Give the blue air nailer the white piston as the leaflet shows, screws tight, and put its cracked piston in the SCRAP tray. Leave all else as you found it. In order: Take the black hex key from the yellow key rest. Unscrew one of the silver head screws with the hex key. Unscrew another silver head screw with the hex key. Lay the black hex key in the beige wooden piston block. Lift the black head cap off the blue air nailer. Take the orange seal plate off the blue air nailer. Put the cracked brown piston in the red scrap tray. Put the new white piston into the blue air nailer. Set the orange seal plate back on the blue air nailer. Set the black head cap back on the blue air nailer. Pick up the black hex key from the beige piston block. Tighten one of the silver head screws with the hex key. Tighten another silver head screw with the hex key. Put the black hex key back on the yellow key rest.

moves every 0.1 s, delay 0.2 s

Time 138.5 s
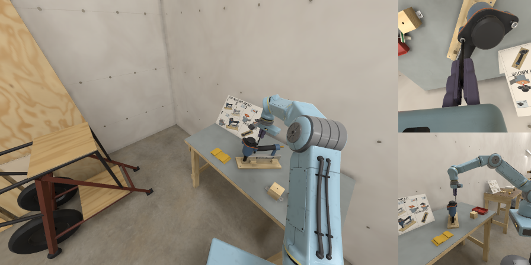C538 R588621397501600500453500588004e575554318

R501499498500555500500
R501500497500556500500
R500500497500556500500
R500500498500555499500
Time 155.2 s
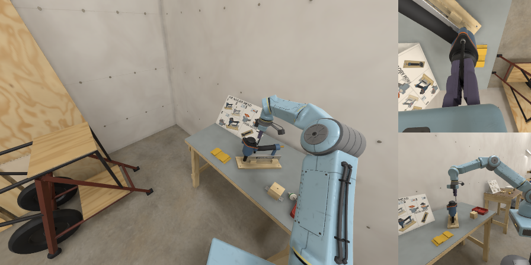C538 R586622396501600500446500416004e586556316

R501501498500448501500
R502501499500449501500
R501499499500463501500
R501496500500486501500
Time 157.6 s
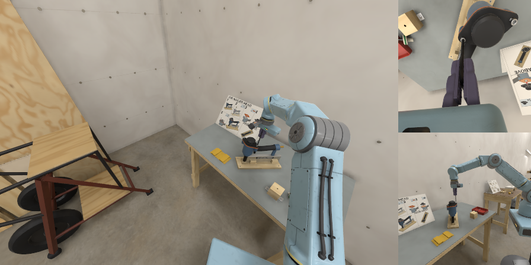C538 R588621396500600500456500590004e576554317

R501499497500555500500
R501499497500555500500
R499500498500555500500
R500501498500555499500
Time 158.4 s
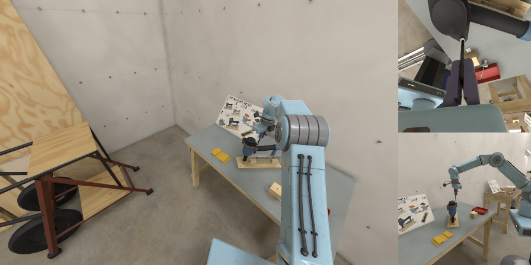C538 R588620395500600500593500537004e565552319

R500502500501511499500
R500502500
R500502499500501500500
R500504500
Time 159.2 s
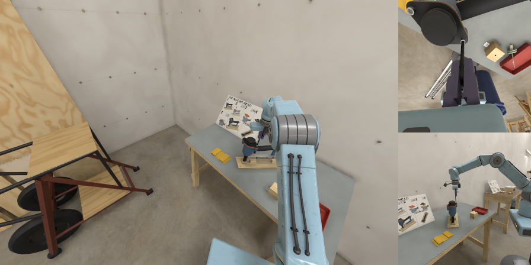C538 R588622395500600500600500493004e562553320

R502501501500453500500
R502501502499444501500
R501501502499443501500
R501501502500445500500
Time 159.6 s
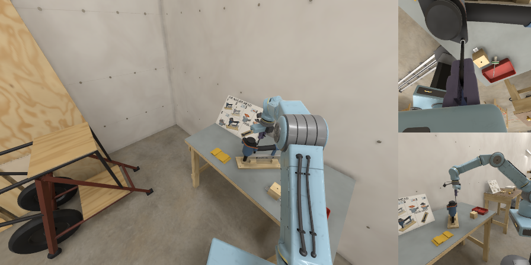C538 R588622395500600501593500537004e565552319

R500501502500445500500
R500501503499447500500
R500501503499447500500
R499501502500446500500
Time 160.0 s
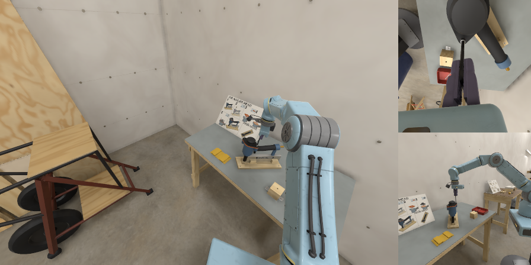C538 R588622396500600500526500597004e572553318

R499501502500446500500
R499501502500447501500
R498501501500447501500
R498501501501446500500
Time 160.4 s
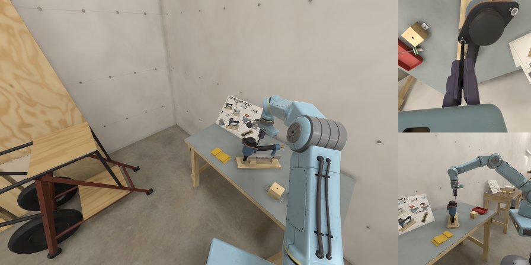C538 R588622397500600500457500590004e576554318

R498501500501446500500e512501497
R498501500500447500500
R498501500500447500500
R498501499500446500500
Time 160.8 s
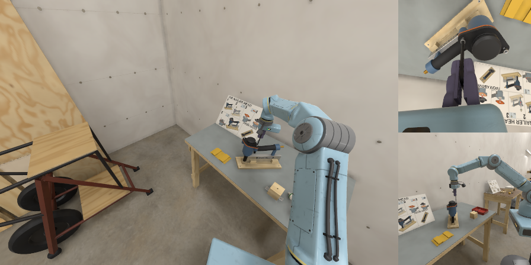C538 R587622397500600500405500531004e580555317

R499501499500447501500
R499501499500447501500
R499501498500446501500
R500501498501447501500e513502496
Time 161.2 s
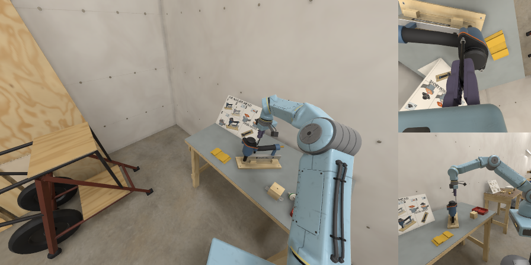C538 R586622396500600499412500453004e584556316

R500501498501447501500
R501501498500448501500
R501501498500448501500
R501501499500448501500
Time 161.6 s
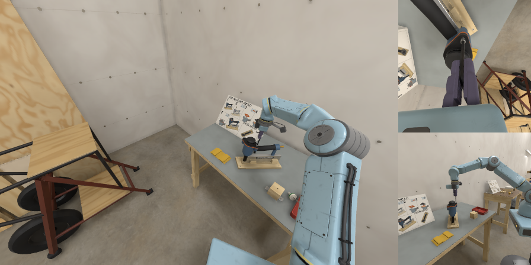C538 R586622395500600500472500404004e588556315

R501501499500449501500
R501499499500463500500
R501496500500486500500
R500495501500513501500e501500500
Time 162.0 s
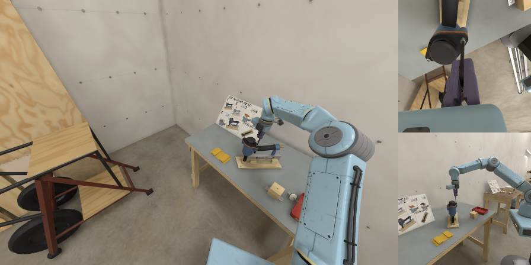C538 R587622394501600500545500411004e592557314

R499497501500536500500e497499501
R499500501500548499500
R498500502500551499500
R499499502500553500500
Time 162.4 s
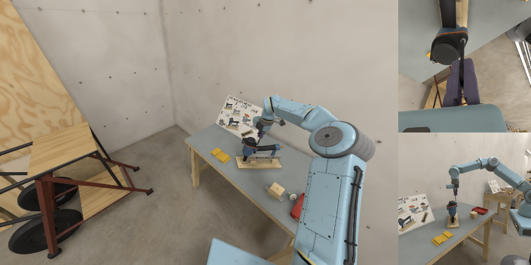C538 R587621395500600500518500402004e592557314

R500499502500553500500
R500500502500553499500
R500500502500553499500
R501500502500553499500e493499502
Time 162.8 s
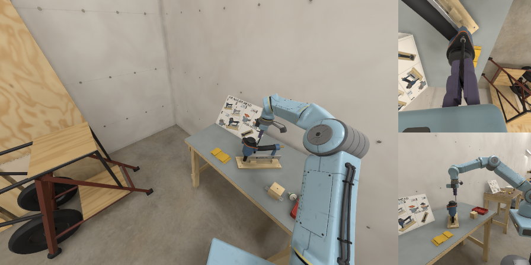C538 R586620396500600500443500418004e587556315

R502500502500553499500
R501500502500553499500
R501499501500552499500
R502499500500553500500
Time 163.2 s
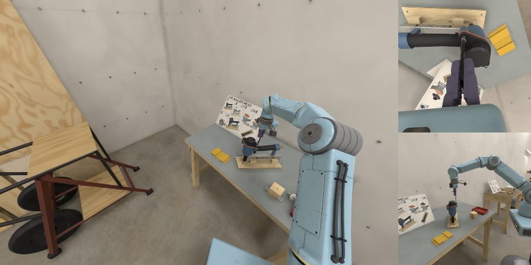C538 R587621396500600500401500484004e584555316

R503500500500553500500
R502501501500553500500
R502500500500553499500
R502500499500553499500e493498501
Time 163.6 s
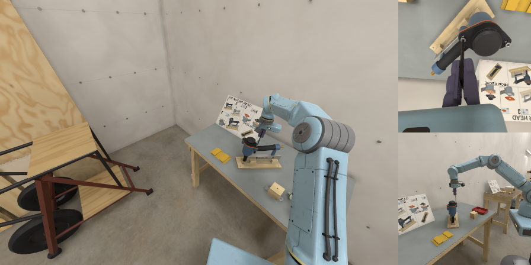C538 R588620397500600500420500559004e579554317

R501500498500552500500
R502500498500553500500
R501500498500553500500
R500500498500552500500
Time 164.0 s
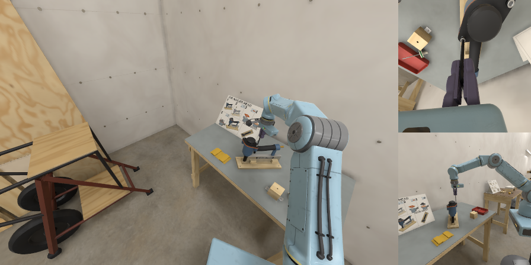C538 R588621396500600500486500599004e576554317

R501500498500540500500
R501501499500524500500
R500502500500511500500
R500502500
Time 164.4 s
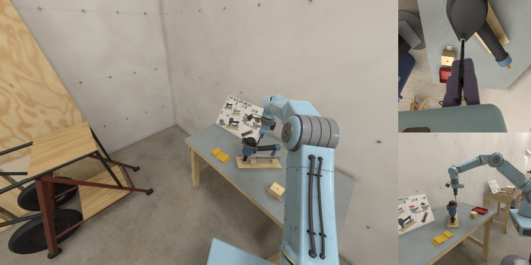C538 R589620396500600500550500586004e571553318

R500503500
R500504499
R500504500
hold
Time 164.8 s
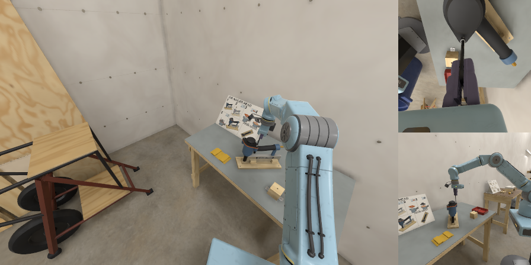C538 R589621396500600500555500583004e570553318

hold
R500501501500480500500
R500501502500459500500
R500501502500450500500
R499501502500450500500
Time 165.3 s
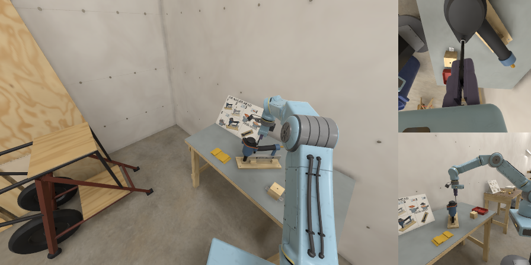C538 R589622396500600500546500589004e571553318

R499501502500450500500
R499501502500450500500
R498501501500450500500e513503499
R498501501500450500500
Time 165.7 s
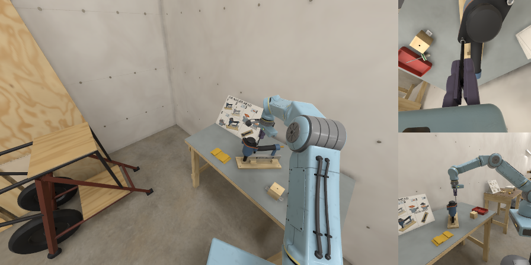C538 R588622396500600500473500596004e575554318

R498501501500450501500
R498501500500450500500
R498501500500451500500
R498501500500454500500
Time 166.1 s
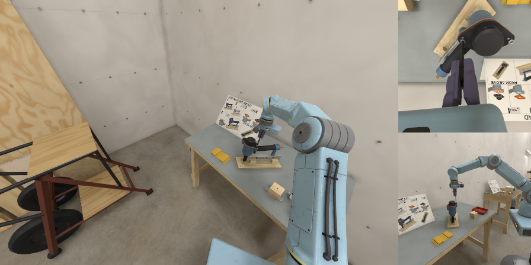C538 R587622397500600500415500552004e580555317

R499501500500470500500
hold
hold
hold
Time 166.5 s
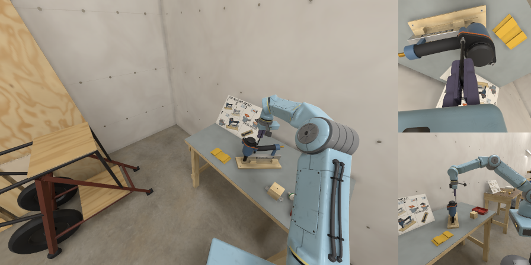C538 R587622397500600500400500494004e583555317

R500498500
R500495500
R500492500
R500492499500501500500
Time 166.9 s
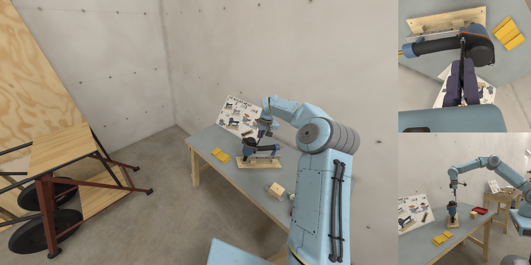C538 R587622396500600500400500492004e583555316

R504497493500507500500
R508503485500515500500
R514508476500525500500
R518512469500533500500
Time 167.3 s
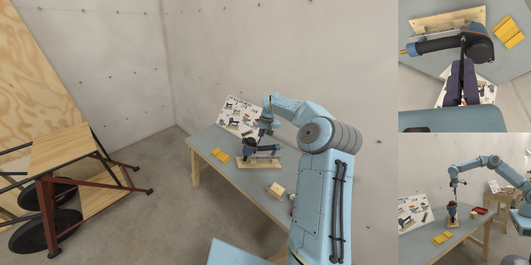C538 R587619395501600500400501497004e583554315

R519518464500539500500
R520523462500542500500e506485480
R520527462500543500500e505488483
R521527463499543500500e503490487
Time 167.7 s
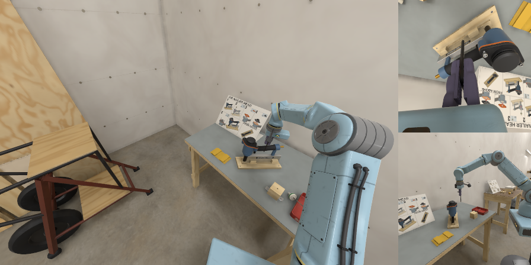C538 R595626381500600500413500549004e585544304

R520527464499544500500e501492490
R520528464500544499500e501495493
R519530465500543499500
R517532467500543500500
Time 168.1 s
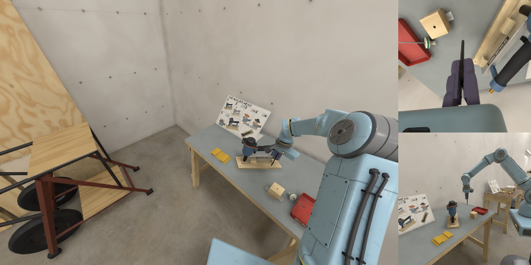C538 R603637367500600500454500589004e586542301

R515531473499538500500
R512528478499532500500
R507524486500521500500
R503518493500510500500
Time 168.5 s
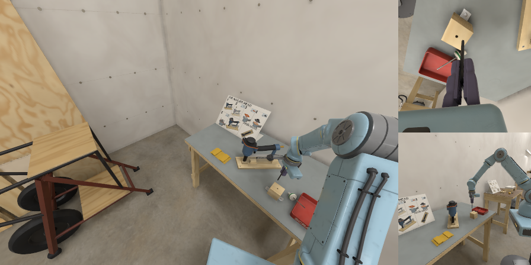C538 R611650353500600500514500599004e587542301

R501510497
R500503500500501500500
hold
hold
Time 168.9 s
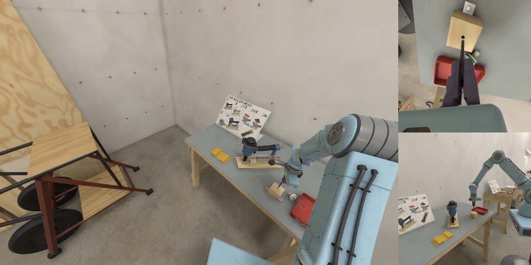C538 R613658349500600500534500594004e588545303

R500504500
R500507500
R500508500
R500507500
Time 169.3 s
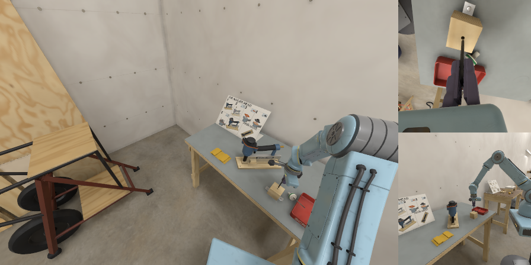C538 R613659349500600500534500594004e588545304

R500505500
R500504500
R500504500
R500504500
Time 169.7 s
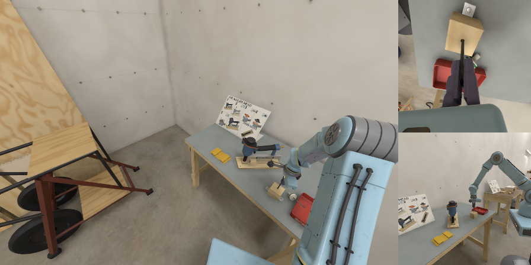C538 R613662349500600500534500594004e589547305

hold
R500501500
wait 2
R500507500
R500515500
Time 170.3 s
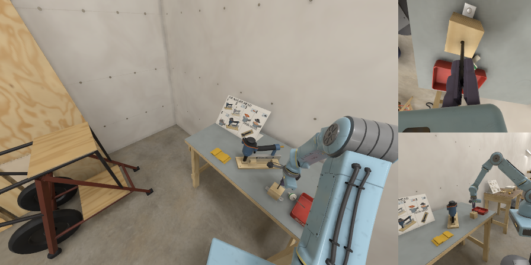C538 R613663349500600500534500594004e590548306

R500520500
R500520500
R500517500
R500515500
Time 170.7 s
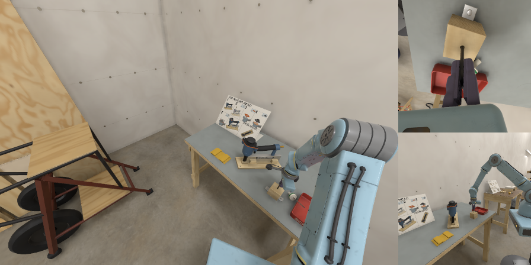C538 R613669349500600500534500594004e591551309

R500511500
R500508501
hold
R500501501
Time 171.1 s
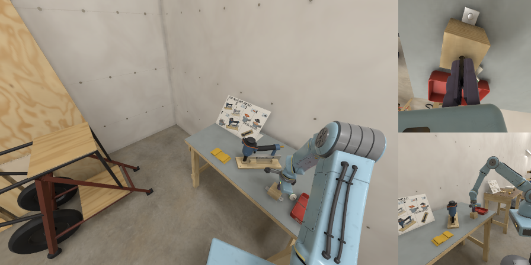C538 R613676349500600500534500594004e592555312

hold
hold
R500501501500500500512
R500500501
hold
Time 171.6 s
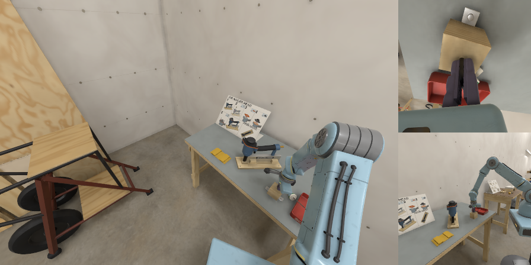C538 R613676349500600500534500594005e593556312

hold
hold
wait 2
R501494502
R502488504
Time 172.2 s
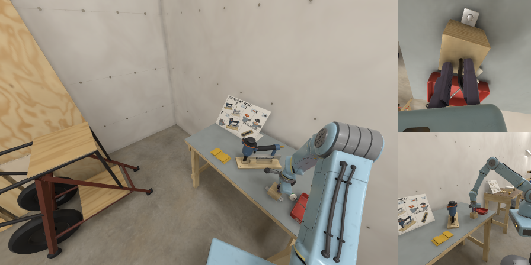C538 R613676349500600500534500594018e593556312

R501479503
R499472503501500500540
R495469511503503502540
R490470522506507505540
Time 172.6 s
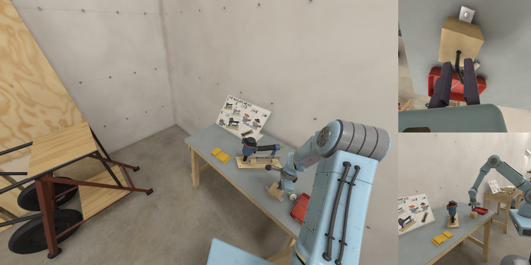C538 R613669351500600500534500594018e591553310

R485472533509510508537e504491488
R481472539511512510500
R481472541512512510500
R480471543512512511500
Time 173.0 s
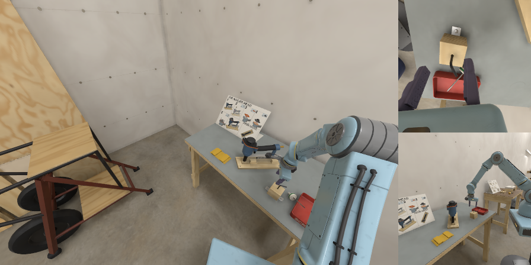C538 R607655363490599513547493588066e590546304

R480471543511512512500
R481472543511512513500
R481472542511512513500
R481471542510511514500
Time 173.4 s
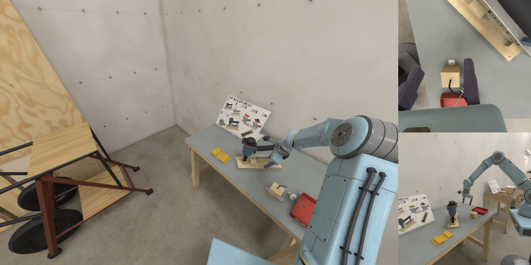C538 R600643380479593530562489578066e591546303

R480471543510511514500
R480471543509511515500
R482476538508509514500
R485482533508507512500
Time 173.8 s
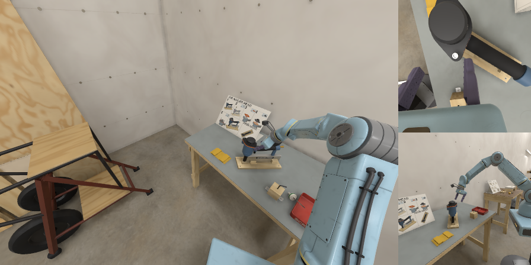C538 R591631398468582547576493565066e592548305

R491497521505505507500
R496509509502503503500
R498510503
R500505501501500501500
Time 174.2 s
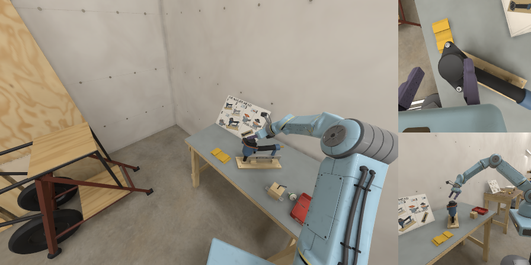C538 R586626409461573557582499557066e593551308

hold
hold
R500505499500500499497
R500510499
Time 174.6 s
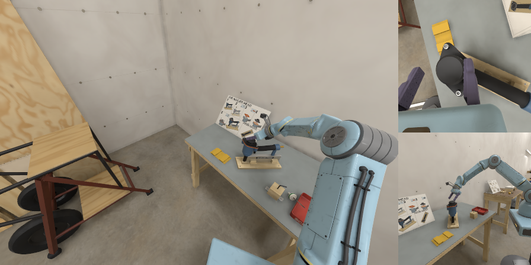C538 R585627410460571558582500557066e594553309

R499511499e507506501
R499509499e507505501
R499508499
R498507499
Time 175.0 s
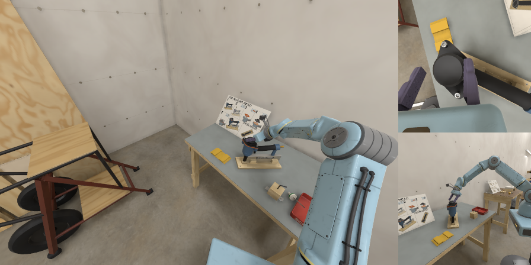C538 R585631409461572558583499556063e596555309

R498504499
hold
hold
R500500500500499500460
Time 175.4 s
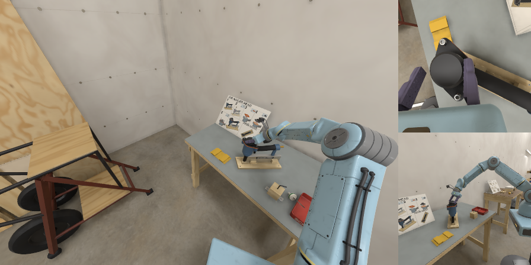C538 R585634409461572558583499556063e596555310

R500500500500499500460
R500500500500500500460
R500500500500501500490
R500500501500500500490
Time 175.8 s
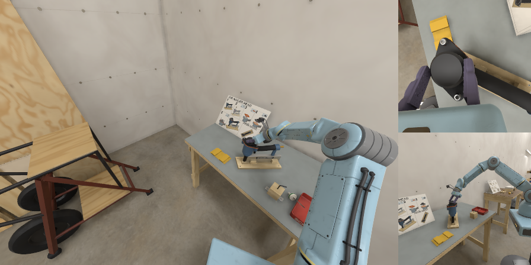C538 R585634409461572557582499557053e597555310

R500500501500500500490
R500500500
hold
hold
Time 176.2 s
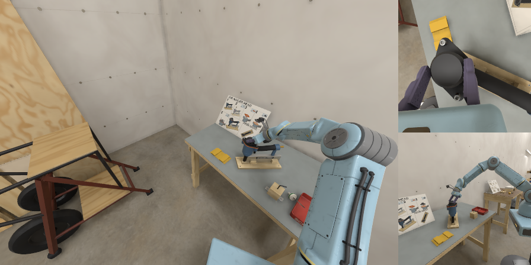C538 R585634409461572558582499557053e596556310

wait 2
R500498500
R500496500
R500495500
R500495500
hold
